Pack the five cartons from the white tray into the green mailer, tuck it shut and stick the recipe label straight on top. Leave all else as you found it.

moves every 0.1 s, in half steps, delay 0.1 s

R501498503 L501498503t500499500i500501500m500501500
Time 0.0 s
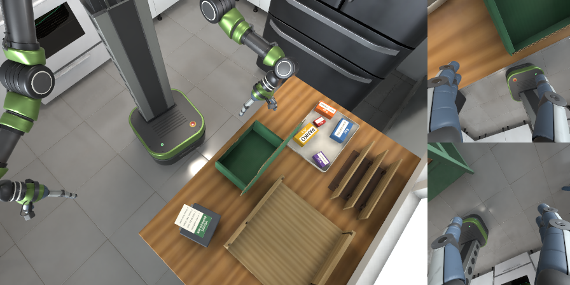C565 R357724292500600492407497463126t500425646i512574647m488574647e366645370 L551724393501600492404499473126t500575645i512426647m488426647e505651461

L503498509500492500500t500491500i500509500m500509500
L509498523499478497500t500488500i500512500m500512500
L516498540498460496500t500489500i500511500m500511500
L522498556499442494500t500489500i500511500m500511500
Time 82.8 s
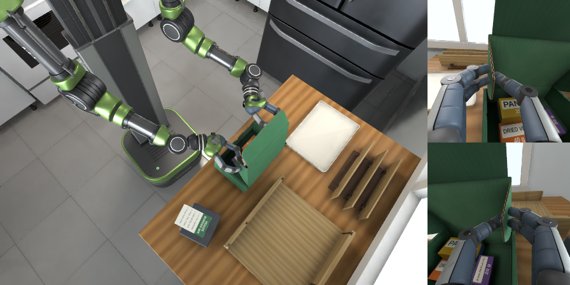C565 R527704326584511447447500415002t500503641i512523645m488521645e398662371 L561704363562511422422500438001t500496642i512478646m488478646e467664450

R464556531495494489500m500496500 L462556530490504493500
R468560529495494489500i500494499 L465558527490506493500t500495498
R471560524495496489500t500504498 L470560523492504494500i500506499
R476556520496496492500 L475556519493504495500
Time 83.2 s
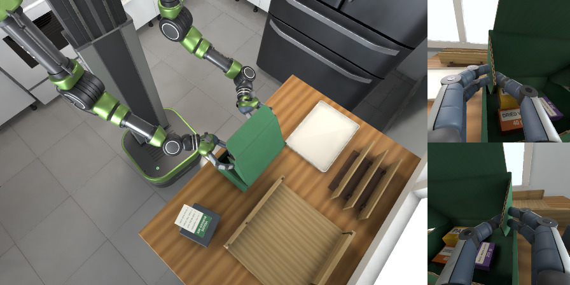C565 R522712331586505449449500414002t500503642i512523645m488521646e398662372 L555712368561504421421500439001t500496642i512478645m488479646e467664450

R484542513496498495500m500496499 L484542513495504497500t500495497
Ri500493499 L490526508
hold
Rt500505498
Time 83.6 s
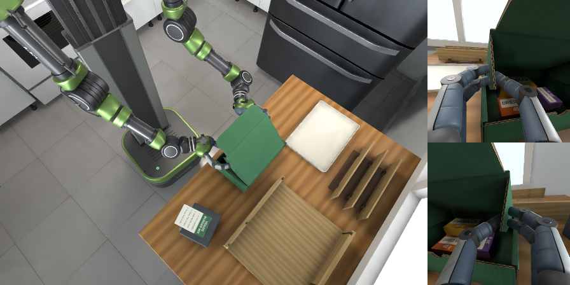C565 R519719333587500450450500413002t500503642i512523645m488521646e402661370 L552719371559500420420500441000t500496642i512478646m488479646e471664449

hold
hold
Rm500495499 Li500506499m500505499
L496498499t500498499i500502500m500502500
L496496499t500501500i500499500m500499500
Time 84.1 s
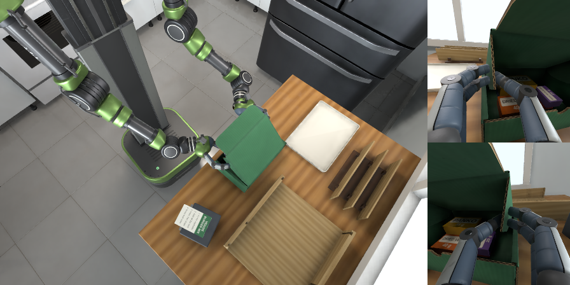C565 R519719334587500450450500413001t500503642i512523646m488521646e402661370 L552719371559500419419500441001t500496642i512478646m488479646e471664449

L493494503t500502500i500498500m500498500
L483496522502494501500t500503500i500497500m500497500
Rt500505497 L470498547503488502500t500505500i500497500m500497500
L455500580507484505500t500519502i500490500m500490500
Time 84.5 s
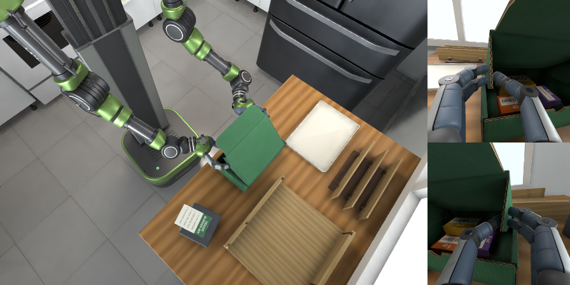C565 R519719333587500450450500413001t500504642i512522646m488521646e402661370 L551719373561501421421500439008t500499643i512473646m488474647e467664450

Rt500506497 L447496609510486510500t500530502i500482500m500482499
Ri500494499m500494498 L458492629519500518500t500527502i500487500m500486499
L477488632528516526500t500518501i500495500m500495500
Rm500493498 L520470601534524538500i500503500m500503500
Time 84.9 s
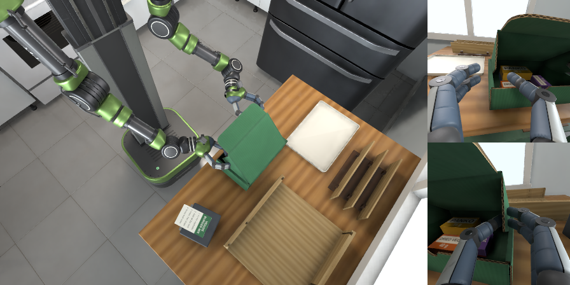C565 R519719334587500450450500413000t500504642i512521646m488521646e402661370 L544718388563509423423499436049t500526645i512460646m488460646e454664454

L561450559536522546500i500506500m500507500
L593430510533514547500i500507500m500507500
L606418473528506544500i500507500m500507500
L604416443524500539500
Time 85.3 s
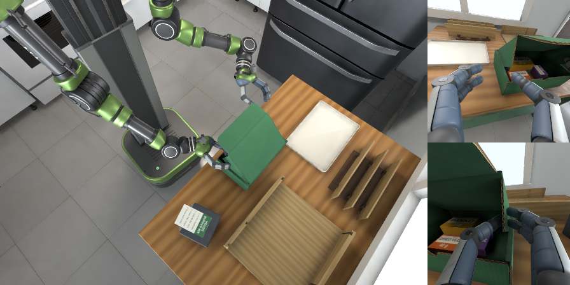C565 R519719334587500450450500413000t500504642i512521646m488521646e403661370 L553712397550536421417492444048t500531645i512466646m488466646e457664452

L601418424522496535500
L587430402525494531500m500501500
L572444384526494530500
L546466366530494528500
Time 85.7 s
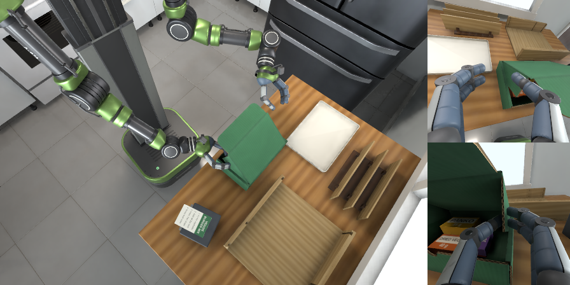C565 R519719334587500450450500413000t500504642i512521646m488521646e402661370 L568701385542555428420484442045t500531645i512469646m488469646e472664451

L522488358530494523500
L496508354532494517500
L475524357531494514500
L458538360529496510500
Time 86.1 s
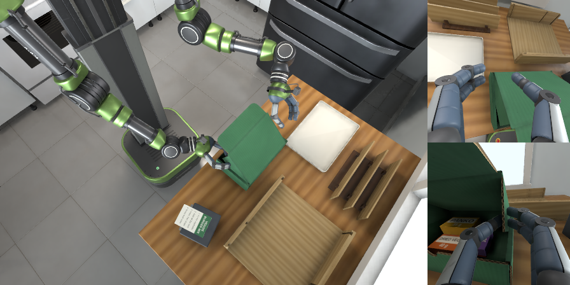C565 R519719334587500450450500413000t500504642i512521646m488521646e402661370 L572700364536571439424485437045t500531645i512469646m488469646e484661444

L449546366529496508500
Rt500507496 L445550368528498505500
L441552370528498505500
L442554373528498505500
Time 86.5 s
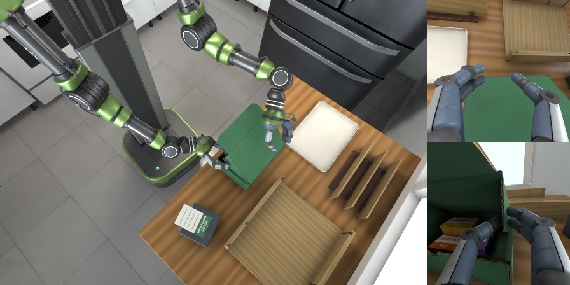C565 R519719334587500450450500413000t500504642i512521646m488521646e402661370 L565707344534581452426492433045t500531645i512469646m488469646e488659434

L443556381524498504500
L453560410517498500500
L461562444508498496500
L473558476499500494500
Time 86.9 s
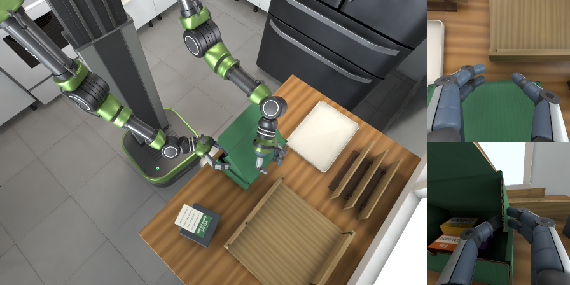C565 R519719334587500450450500413000t500504642i512521646m488521646e402661370 L557717326533587463427499432045t500531645i512469646m488469646e492655422

L482548495495500494500
L489532502
Ri500496500
L496506502
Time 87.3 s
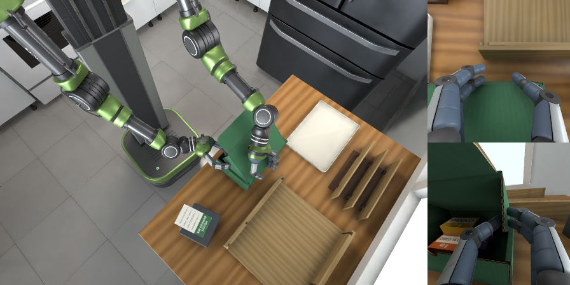C565 R519719334587500450450500413000t500504642i512521646m488521646e402661370 L554724325536585462427500431045t500531645i512469646m488469646e491654421

hold
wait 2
Rt500506497i500497499m500494498
R497498501t500502499i500499500m500498500
R497496501t500499500i500501500m500501500
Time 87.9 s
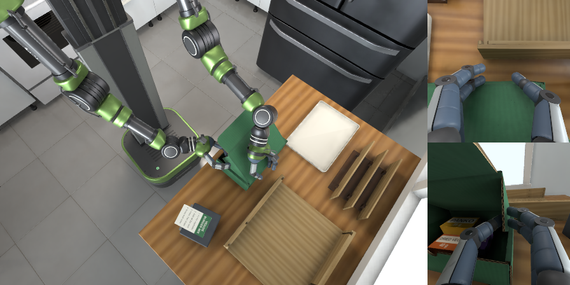C565 R519719334587500450450500413000t500504642i512521646m488521646e402661370 L554725325536585462427500431045t500531645i512469646m488469646e491655421

R493494503t500498500i500502500m500502500
R478496511500504500500t500497500i500504500m500504500
R454496522502510501500t500496500i500505500m500505500
R425490536501516506500t500477502i500512500m500512500
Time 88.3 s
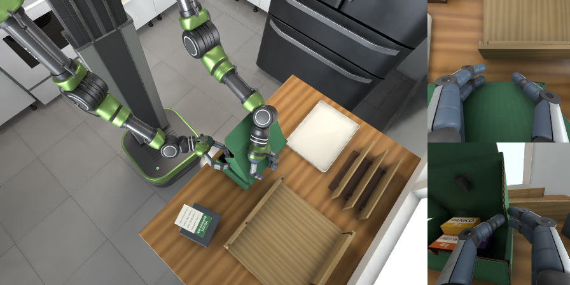C565 R518719334586500450450500414006t500501643i512524647m488524646e401662371 L554725325536585462427500431045t500531645i512469646m488469646e491655421

R405480547498518511500t500470502i500518500m500519500
R410462550490512518500t500467502i500519500m500520500
R425446546483502525500t500477501i500512500m500512500
R445434538478496529500i500503500m500503500
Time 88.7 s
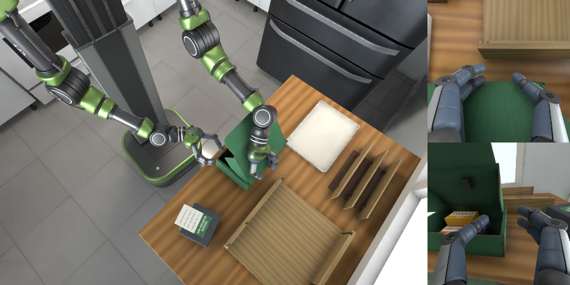C565 R505716341582505443443495418055t500470645i512541647m488543647e383664378 L554725325536585462427500431045t500531645i512469646m488469646e491655421

R462426530476492527500i500497500m500497500
R477424526475492526500i500494500m500495500
R487422523474492524500m500495500
R497418522474490524500i500497500m500496500
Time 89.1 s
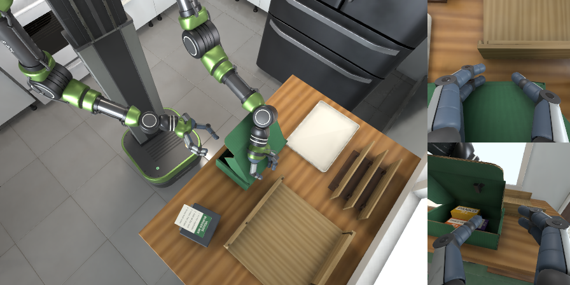C565 R500706346583511446449477417062t500461646i512540647m488541647e368663382 L554725325536585462427500431045t500531645i512469646m488469646e491654421

R514404522473488522500
R535394519470484526500
R561394513466484528500
R583404503463484533500
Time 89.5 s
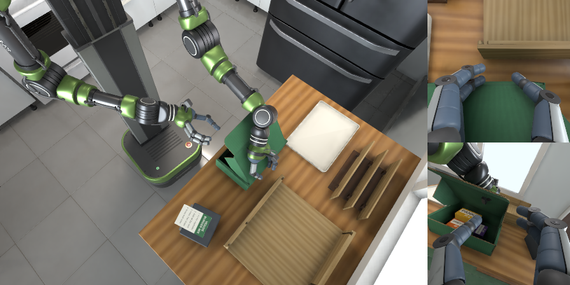C565 R503691350586514451460459418060t500461646i512538647m488538647e364663383 L554725325536585462427500431045t500531645i512469646m488469646e491654421

R602424492460484538500
R608444484461486539500
R598464480467488538500
R579480484474492531500
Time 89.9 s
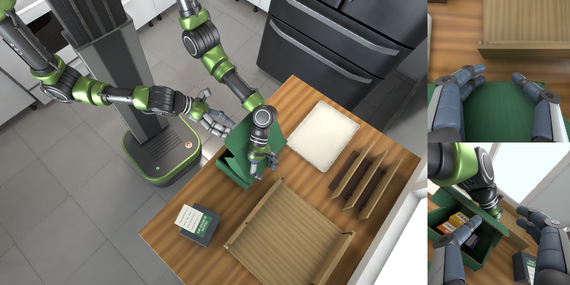C565 R518680349587520455476437426060t500461646i512538647m488538647e378664379 L554725325536585462427500431045t500531645i512469646m488469646e491654421

R548490490
hold
R512492496
Rt500504500
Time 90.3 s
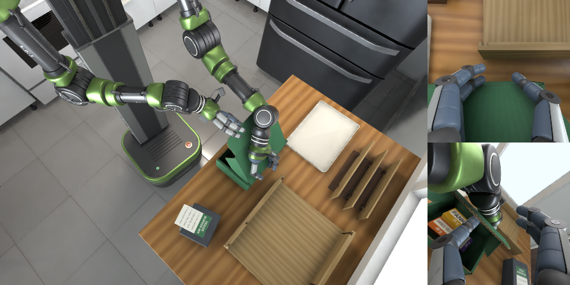C565 R525679348585527456487429431063t500458645i512538647m488538647e391664377 L554724324535586462427500432045t500531645i512469646m488469646e492654420

hold
Rt500505500
R501496503t500506500
R490498510
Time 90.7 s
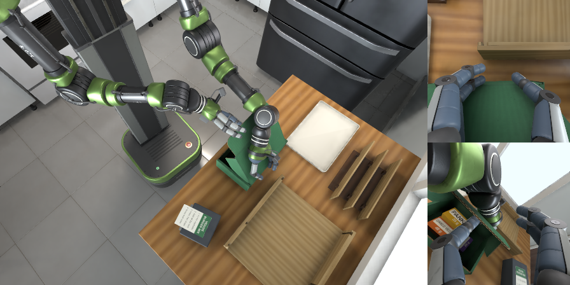C565 R525679347585527456487429431063t500458645i512538647m488538647e391664377 L555724324535586462427500432045t500531645i512469646m488469646e492654420

R480500518t500507500
R470500526499500497500
R462502530t500506500
R460504531t500504500
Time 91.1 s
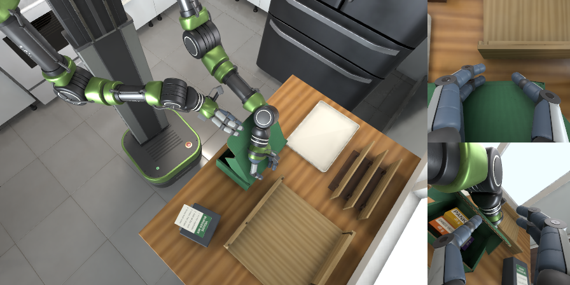C565 R523679350586526455486428431059t500463645i512538647m488538647e389664377 L554725325535586462427500431045t500531645i512469646m488469646e492654420

R461498524t500499500
R467476509t500497500
R477456491t500496500
R496446471
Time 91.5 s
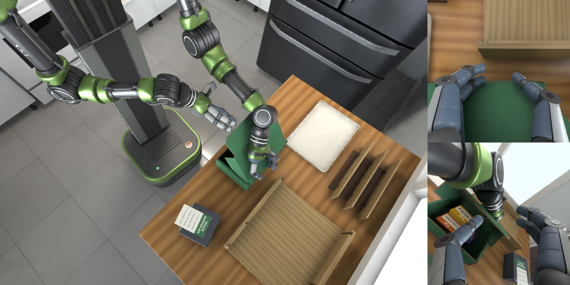C565 R518678353586526455486428432059t500463645i512538647m488538647e383664378 L554725325536585462427500431045t500531645i512469646m488469646e491654421

R517450458
R534466451
R540482452
R531492468
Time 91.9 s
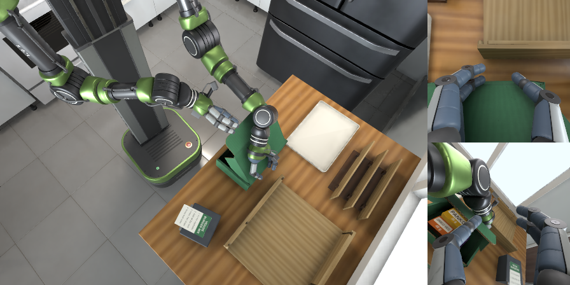C565 R520671347586526456486428431060t500461645i512538647m488538647e386664378 L554725325536585462427500431045t500531645i512469646m488469646e491654421

R517498482
hold
hold
hold
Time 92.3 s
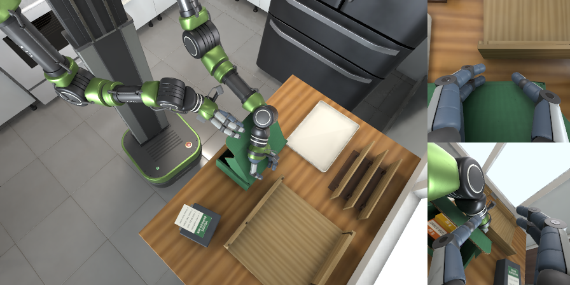C565 R523671343586526456486428431060t500461645i512538647m488538647e391664376 L554725325536585462427500431045t500531645i512469646m488469646e491654421

R503516507
R508534510
R511550515
R511556520500502500500
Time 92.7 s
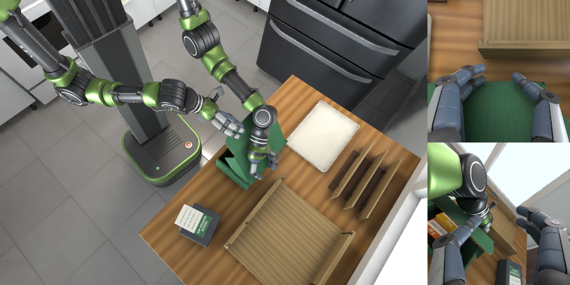C565 R524674344586526455486429431060t500461645i512538647m488538647e391664376 L554725325536585462427500431045t500531645i512469646m488469646e491654421

R507556525
R500556529
R494558530
R490560529
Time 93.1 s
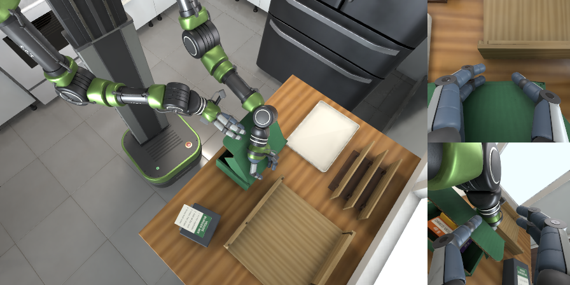C565 R526682348585526455485429432060t500461645i512538647m488538647e391664377 L554725325536585462427500431045t500531645i512469646m488469646e491654421

R487562525
R485562521
R489562516
R494564513t500499500
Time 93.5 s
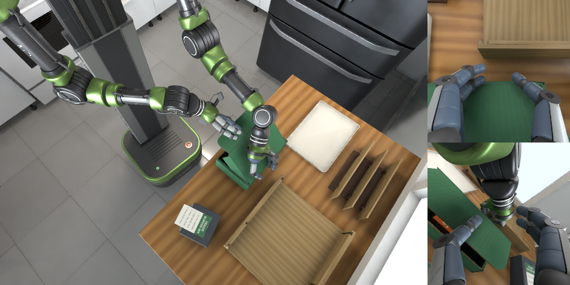C565 R524692351585526455486429431060t500461645i512538647m488538647e388664377 L554725325536585462427500431045t500531645i512469646m488469646e491654421

R501566506
R506566502
R512564496
R515560496t500497501
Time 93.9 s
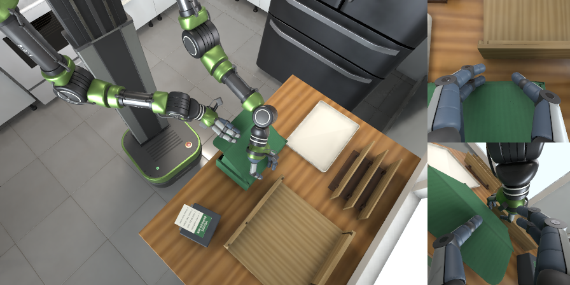C565 R524702352585526455486429431059t500462645i512538647m488538647e389664378 L554725325536585462427500431045t500531645i512469646m488469646e491654421

R512544496
hold
Rt500497500
hold
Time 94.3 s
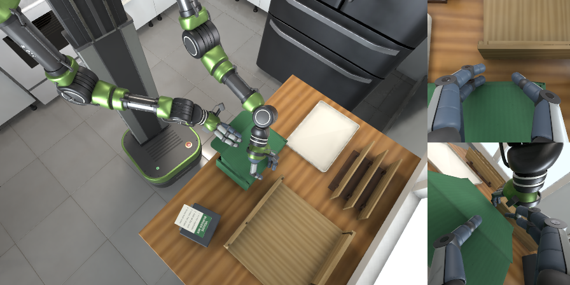C565 R526709352585526455486429431060t500461646i512538647m488538647e392663377 L554725325536585462427500431045t500531645i512469646m488469646e491654421

hold
R487500513
R473498525
R461498536
R452498542
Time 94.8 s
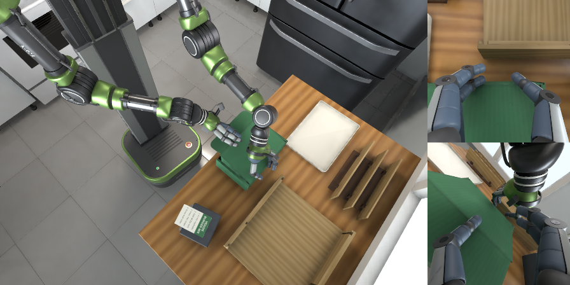C565 R524709354585526455485429431061t500460646i512538647m488538647e389664378 L554725325536585462427500431045t500531645i512469646m488469646e491655421

R453496540
R458500537
R469516527t500500499
R481534516
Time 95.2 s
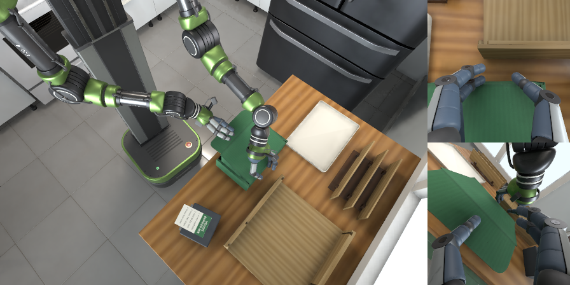C565 R518708359585526455486429432062t500459646i512538647m488538647e384664378 L554725325536585462427500431045t500531645i512469646m488469646e491655421

R489552509t500501500
R495562504
R497564501
R502562497
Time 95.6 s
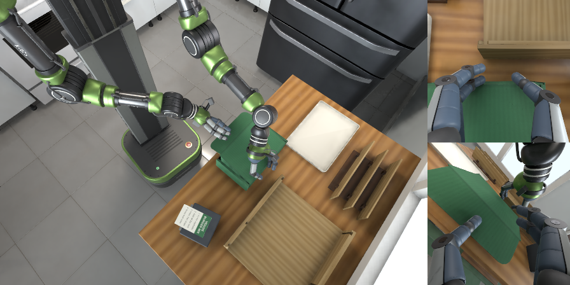C565 R516715361585526455485429431060t500461645i512538647m488538647e383664379 L554725325536585462427500431045t500531645i512469646m488469646e491654421

R510550490t500499500
R516538484
R519522484
R513508487
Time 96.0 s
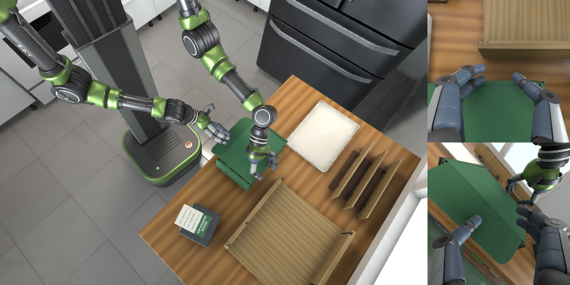C565 R517723360585526455486429431060t500461645i512538647m488538647e387664378 L554725325536585462427500431045t500531645i512469646m488469646e491654421

R508502491
hold
hold
hold
